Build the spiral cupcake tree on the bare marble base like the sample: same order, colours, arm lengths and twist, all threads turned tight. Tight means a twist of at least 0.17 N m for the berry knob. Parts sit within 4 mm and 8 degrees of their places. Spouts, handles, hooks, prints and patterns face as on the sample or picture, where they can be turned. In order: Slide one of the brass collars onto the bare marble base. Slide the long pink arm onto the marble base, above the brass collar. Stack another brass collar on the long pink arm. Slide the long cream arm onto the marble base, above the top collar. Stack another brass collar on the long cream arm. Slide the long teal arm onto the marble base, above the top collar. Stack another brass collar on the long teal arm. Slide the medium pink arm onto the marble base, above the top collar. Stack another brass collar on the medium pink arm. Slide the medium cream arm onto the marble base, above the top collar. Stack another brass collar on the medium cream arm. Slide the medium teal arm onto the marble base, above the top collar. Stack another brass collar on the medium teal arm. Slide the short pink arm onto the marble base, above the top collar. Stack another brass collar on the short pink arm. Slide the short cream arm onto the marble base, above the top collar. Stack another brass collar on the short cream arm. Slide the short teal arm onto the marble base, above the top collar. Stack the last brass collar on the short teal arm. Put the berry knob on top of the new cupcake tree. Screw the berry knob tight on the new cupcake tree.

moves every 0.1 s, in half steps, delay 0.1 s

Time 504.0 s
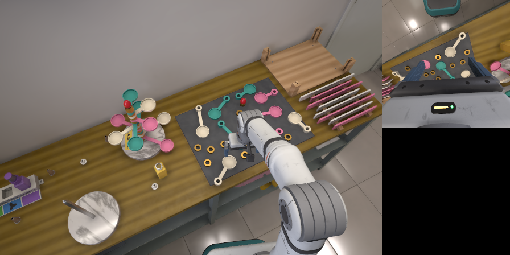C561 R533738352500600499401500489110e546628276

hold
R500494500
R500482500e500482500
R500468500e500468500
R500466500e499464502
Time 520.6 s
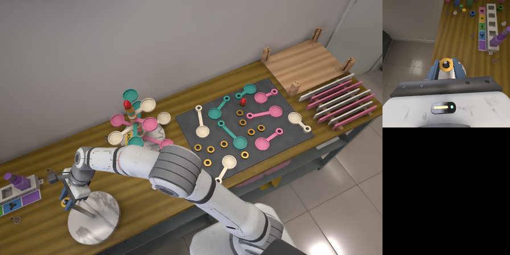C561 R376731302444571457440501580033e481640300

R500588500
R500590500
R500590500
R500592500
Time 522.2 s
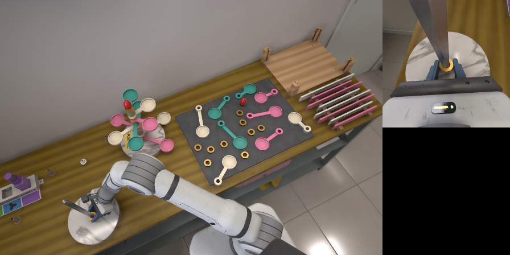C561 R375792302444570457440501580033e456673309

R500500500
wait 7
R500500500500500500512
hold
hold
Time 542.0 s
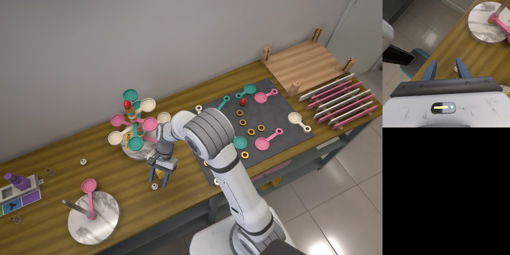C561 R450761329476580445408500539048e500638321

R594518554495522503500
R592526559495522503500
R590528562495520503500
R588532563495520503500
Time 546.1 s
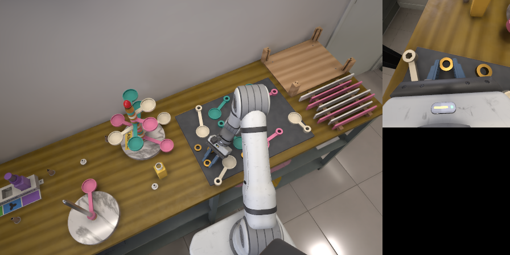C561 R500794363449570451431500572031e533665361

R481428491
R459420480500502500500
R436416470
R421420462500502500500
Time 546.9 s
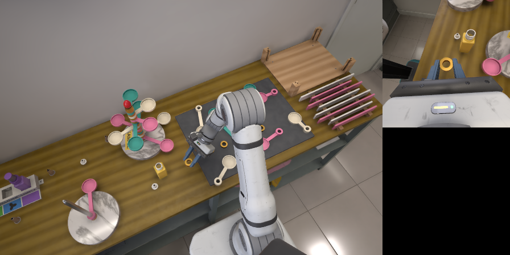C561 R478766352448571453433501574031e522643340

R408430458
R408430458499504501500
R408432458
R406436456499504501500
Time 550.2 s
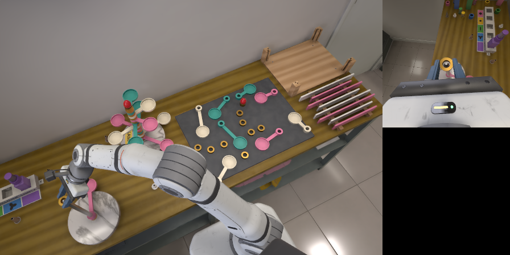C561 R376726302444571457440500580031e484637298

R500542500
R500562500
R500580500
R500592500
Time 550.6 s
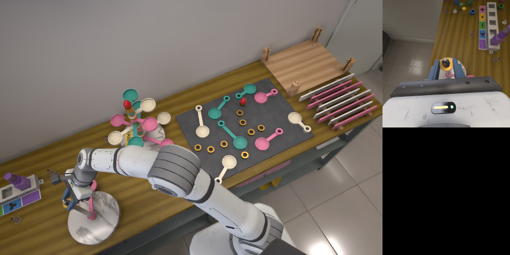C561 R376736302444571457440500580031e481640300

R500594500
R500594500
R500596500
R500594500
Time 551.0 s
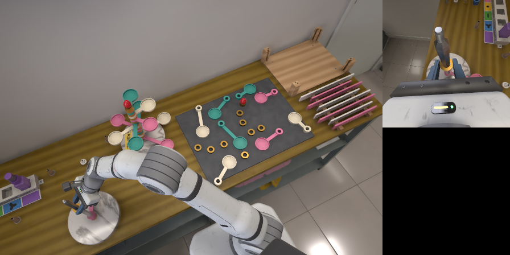C561 R376755302444571457440500580031e473648303

R500594500
R500594500
R500590500
R500576500
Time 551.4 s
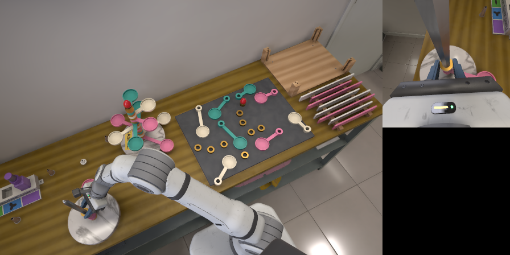C561 R376774302444571457440500580031e464659306

R500556500
R500534500
R500520500
hold
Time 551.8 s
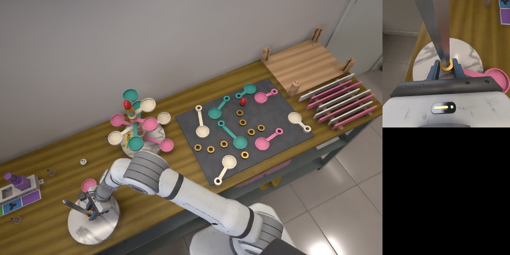C561 R376784302443571457440500580031e459667308

hold
R500502500500500500514
hold
hold
hold
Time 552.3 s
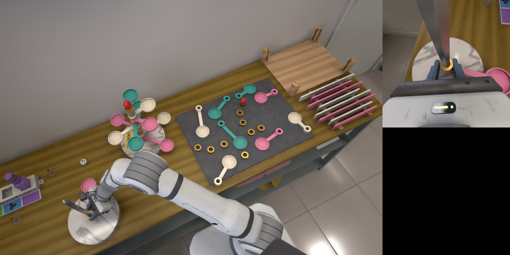C561 R376785303443570457440500580036e459667308

hold
hold
hold
R515488511
R531476522
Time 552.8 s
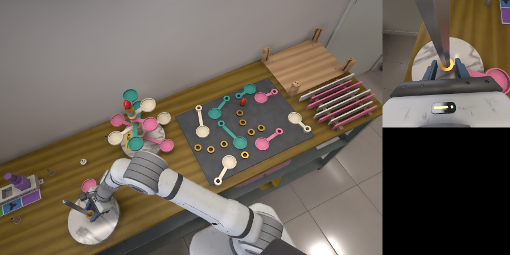C561 R376785302443570457440500580045e459668308

R547464534500502500500
R555458541500502500503
R561448549500506500500
R568438559500512500500
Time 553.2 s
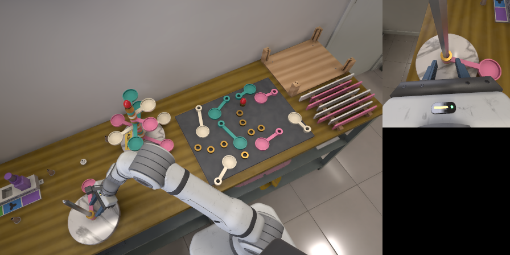C561 R382780307443570458441500580045e465661311

R573432563499518499500
R573430565499522499500
R569432567500524500500
R569432570500526500500
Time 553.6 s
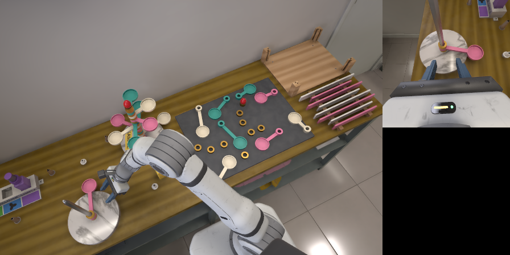C561 R398766321439570464450501587048e479648314

R570432571500526500500
R571434574500528500500
R571438574501528499500
R571440577501530499500
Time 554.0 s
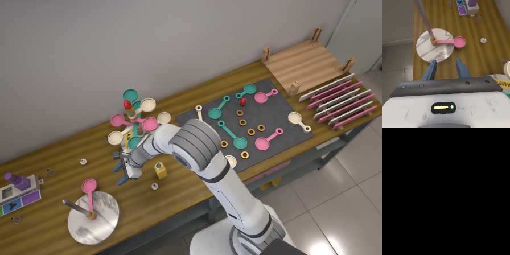C561 R412753335433570476467500594048e494637314

R572442578500530500500
R574448580500530500500
R577454582500528500500
R577462585500528500500
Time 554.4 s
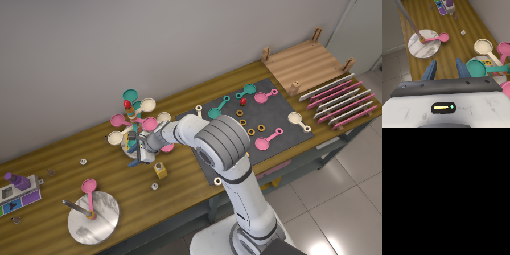C561 R426741350429570490487500599048e508630311

R579472589500530500500
R579480592500530500500
R579494592500530500500
R577504593500528500500
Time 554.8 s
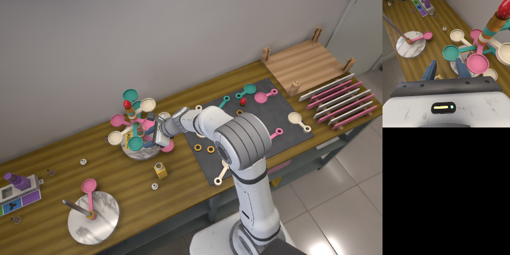C561 R440735366428570503504501600048e518627311

R575518596500528500500
R572526597500528500500
R568538595501530499500
R566544594501530499500
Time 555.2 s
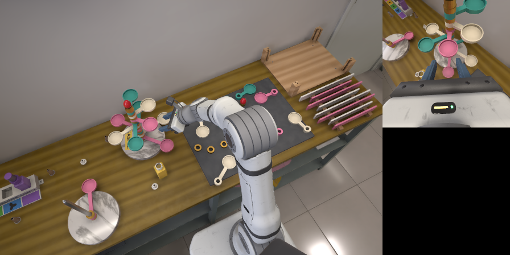C561 R457738387430570518526501597048e522629318

R562552593501528499500
R560556592500528500500
R557562589500528500500
R554564589500528500500
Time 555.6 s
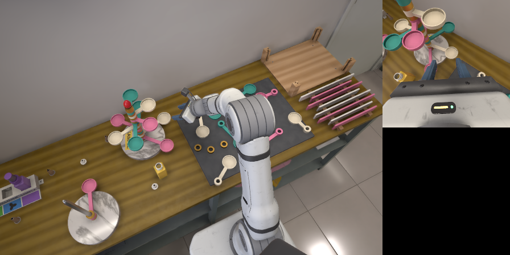C561 R469747406435570531544501590048e524635330

R553568588501526499500
R551570586501526499500
R551574584501526499500
R548576581499526499500
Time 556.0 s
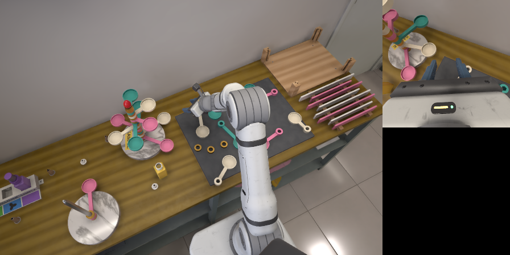C561 R480761423442570542559501580048e525645344

R542578576499522499500
R535578566500520500500
R524568543501514499500
R511554521
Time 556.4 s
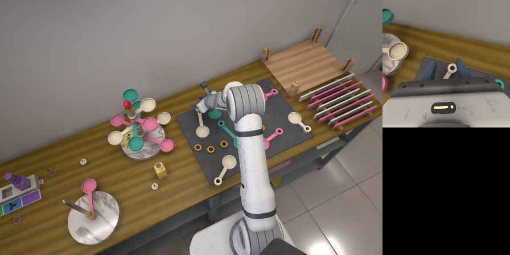C561 R488775437449571549570501571048e527659356

R503534505
R500522500
hold
hold
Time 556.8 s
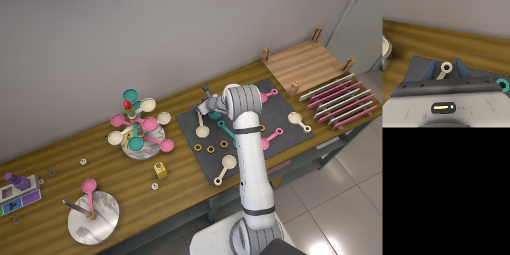C561 R490785441452571552573500568048e527665361

hold
R500500500
hold
R500508500
R499520499
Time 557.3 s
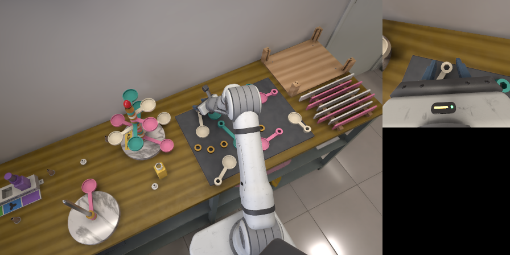C561 R490785441452571552573500568048e527666361

R499532499
R497538500
R499532499
R499524499
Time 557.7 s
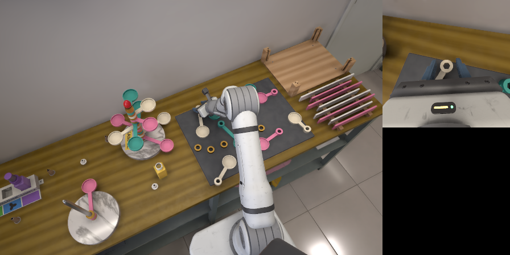C561 R490791441452571552573500568048e526670363

R500510500
hold
hold
R501500499500500500481
hold
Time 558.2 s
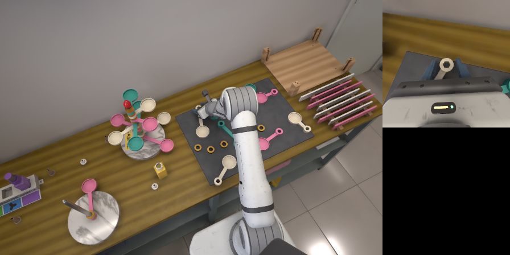C561 R490794441452571552573500568048e526672365

hold
R500500500
hold
hold
R500500500500500500495
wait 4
R500480500
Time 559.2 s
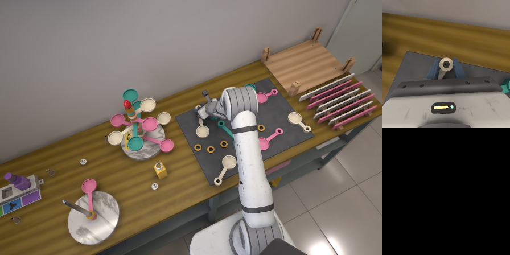C561 R490794441452571552573500568033e526672365

R503458500
R517434496
R539428492500498500500
R569434489501496501500
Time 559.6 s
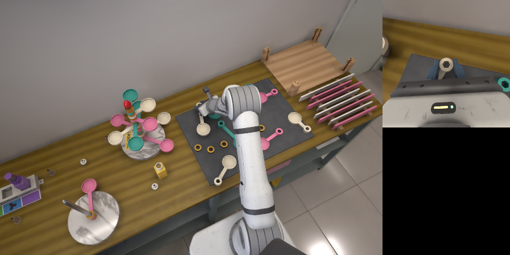C561 R492785441452571552573500568033e527667362

R591448485
R604462483500496500500
R607470483500494500500
R610478483500494500500
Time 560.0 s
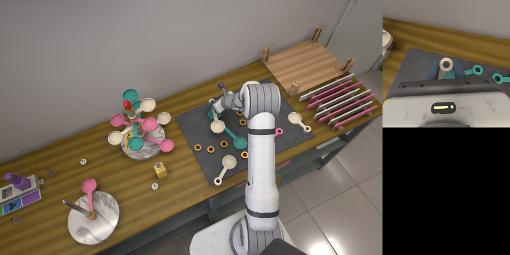C561 R507776438450570551572500570033e538658356

R612482483500494500500
R611486481499492501500
R611490481499490501500
R611496481500490500500
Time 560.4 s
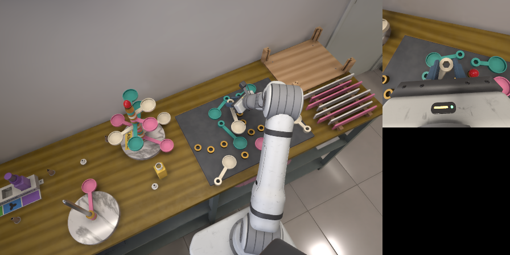C561 R529772435448570549568500573033e552655353

R611504481499490499500
R610510483499490499500
R611514484499492499500
R610518483500492500500
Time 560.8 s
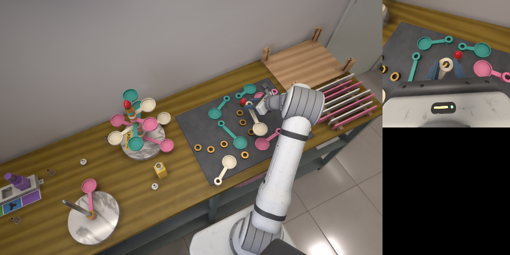C561 R554773431444570544562501578033e566657352

R608522481500492500500
R608528481500492500500
R605534484500492497500
R594544485500494497500
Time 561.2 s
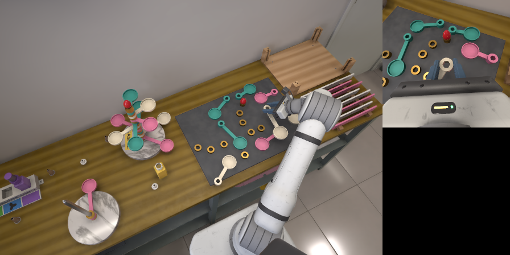C561 R575778427441570541558501582033e579664351

R576552487499496499500
R545552492500498500500
R520544496500498500500
R503536500
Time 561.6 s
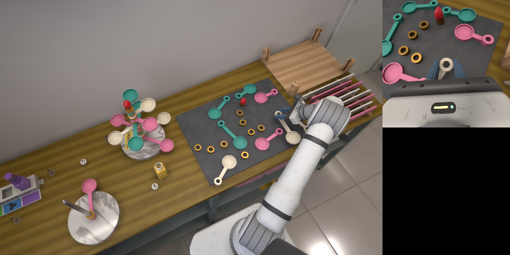C561 R589787425440570539555500583033e590675352

R500532500
R500526500
R500518500
R500508500
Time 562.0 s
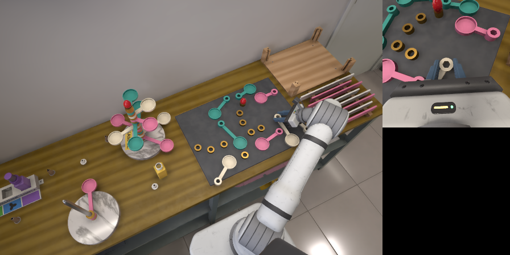C561 R589793425441570539555500584033e591680353

hold
hold
R500502500500500500511
hold
hold
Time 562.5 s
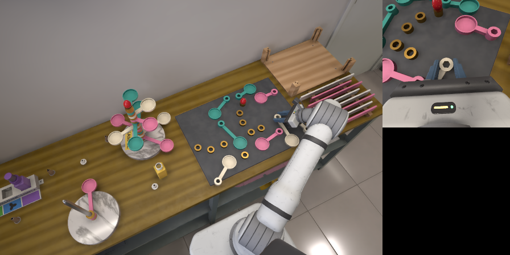C561 R589794425441570539555501583039e591680354

hold
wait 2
R500478500
R499456499500498500500
R498438496500488500500
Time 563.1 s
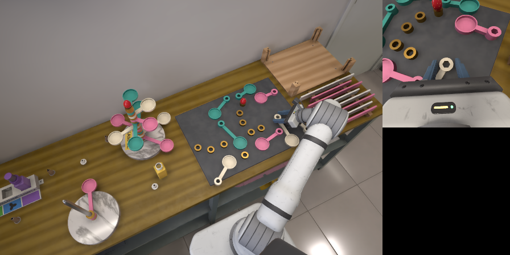C561 R589794425441570539555501583044e591680353

R498438493499478499504
R498448493499468499500
R498460490499462499500
R497474489499460499500
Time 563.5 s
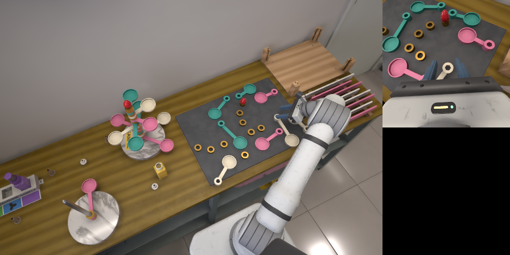C561 R588781424437571531544500590048e589674351

R498478487500460497500
R496484486500460497500
R498484487500458497500
R497488489499458499500
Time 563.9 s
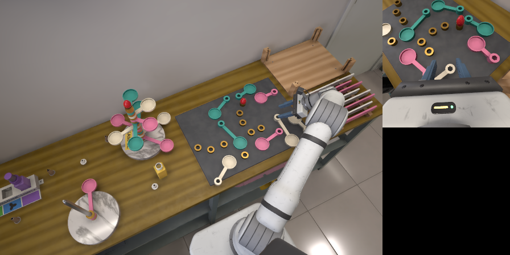C561 R588777422432572512518500598048e589676353

R497490489499460499500
R497490489501460499500
R498490487501460499500
R497490489500460497500
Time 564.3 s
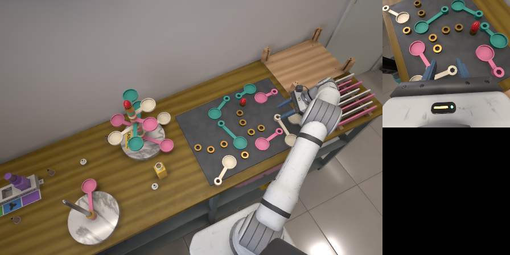C561 R587775419432573493489500599048e587681356

R498492490500460497500
R498492490501460496500
R498492490501460496500
R500490492501460496500
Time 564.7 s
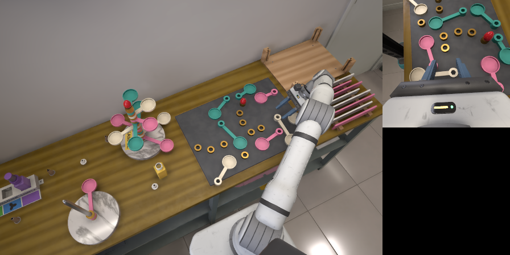C561 R587773417438574475462500593048e585685360

R500492492501460499500
R498492493501460499500
R500492494503460497500
R500492494503460497500
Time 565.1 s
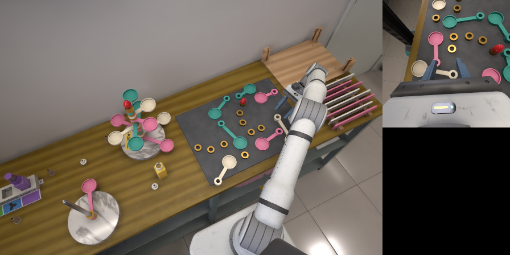C561 R587771416447576462441500581048e581688363

R501492496503460497500
R501494496501460499500
R501492499501458499500
R501494499501460499500
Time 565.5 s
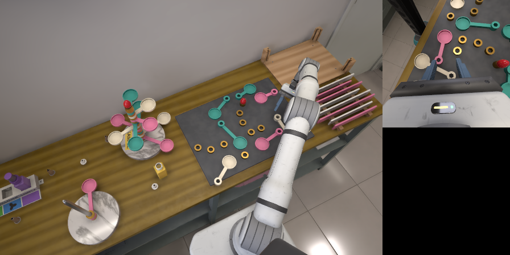C561 R587770415463578449419500559048e576689365

R501494501501460499500
R501494501501460499500
R503496503500460500500
R504496504500460500500
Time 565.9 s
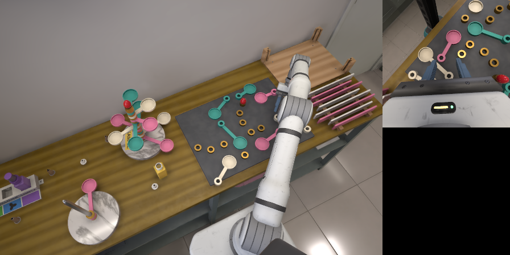C561 R588769415479578442406500534048e572689367

R504496504499460499500
R503496505499458499500
R503498505497460500500
R506498508497460500500
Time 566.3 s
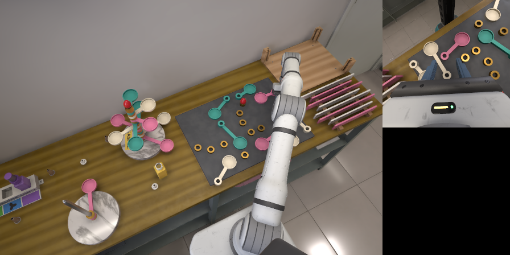C561 R588768416496578438400500507048e567689369

R506498508497460500500
R505500510496460499500
R503502508496460499500
R506504511496460499500
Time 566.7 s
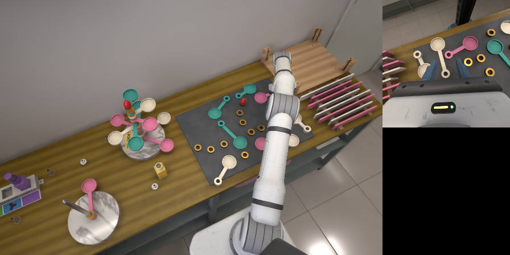C561 R589768417513577437402500479048e562689370

R506504511497460497500
R505508512496460496500
R505512512496460496500
R505518512494460497500
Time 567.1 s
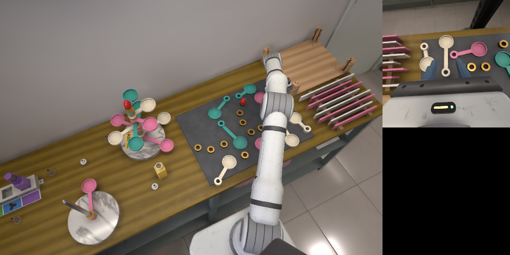C561 R590769420531575441412500453048e557688371

R505524512496460496500
R503538511496462496500
R502552510496466496500
R503558505497478497500
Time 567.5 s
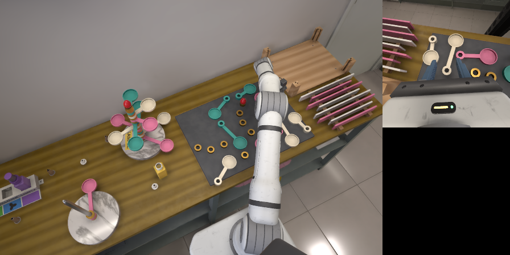C561 R591774422548572449428500431048e552687371

R502550504501488499500
R500536500
R500520500
R500510500
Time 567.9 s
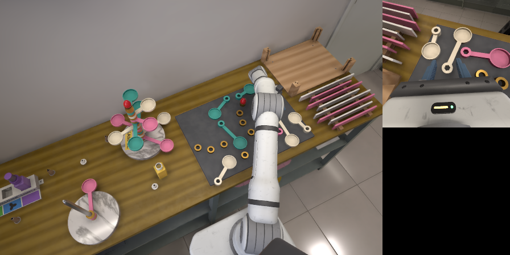C561 R592783423554571454435500424048e551691373

hold
hold
hold
R501514499499500501500
R501530499
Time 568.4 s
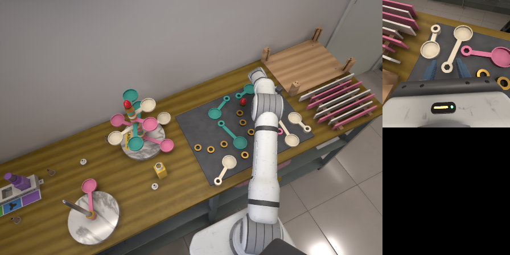C561 R592785423554571455435500424048e551692373

R501540499
R500536500
R500528500
R500518500
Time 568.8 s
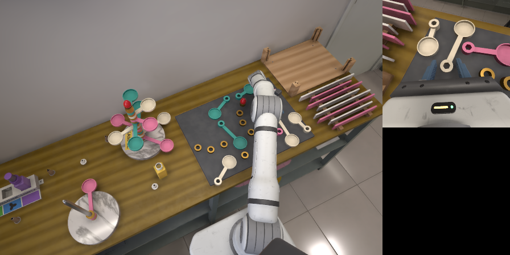C561 R592792423554571454435499424048e551697374

hold
hold
R500500500
R500500500500500500481
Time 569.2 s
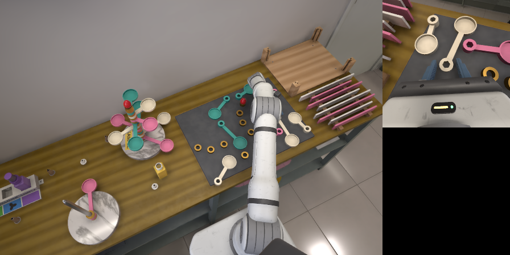C561 R592794423554571454435499424048e551699374

hold
hold
hold
hold
hold
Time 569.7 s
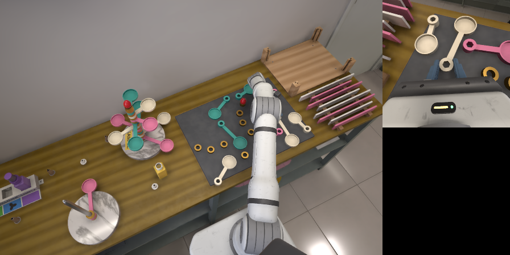C561 R592794423554571454435499424034e551699374

hold
R500500500500500500495
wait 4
R500478500
R496456496500502500500
R474436484500508500500
R447436469499514499500
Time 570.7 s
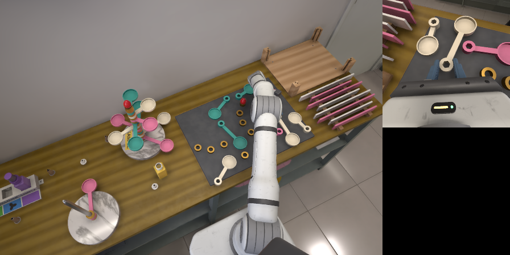C561 R592792423554571454436499424033e551696374

R421440456499522499500
R406448446499526499500
R399452442499528499500
R398456440497530500500
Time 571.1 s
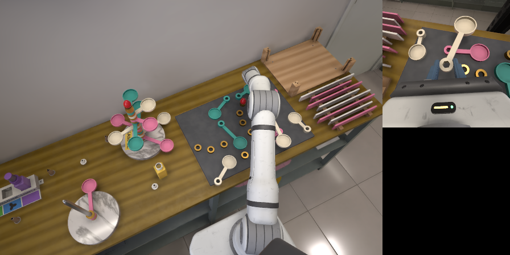C561 R578779415548570448426500433033e545683370

R395458441497530500500
R395458441497530500500
R395458441497530500500
R395460441497532500500
